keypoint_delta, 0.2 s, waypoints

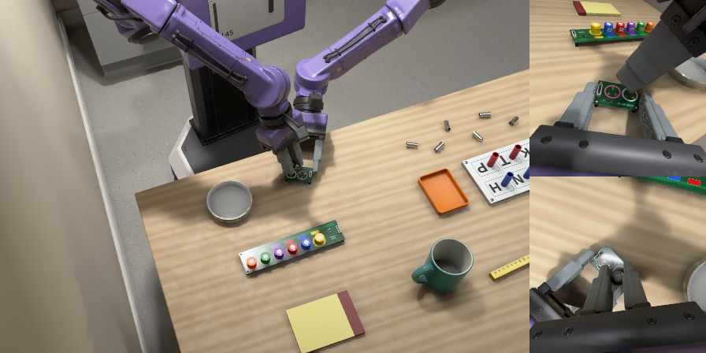R 42 1042 708, 25 94 -25, -70 0 -71, 19. L 61 1077 725, -15 41 -90, -99 0 16, 59. Camera 1096, -2 84 54, 100 2 0

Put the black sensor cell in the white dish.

R500491501494500492505500503 L500502500509498499492498501
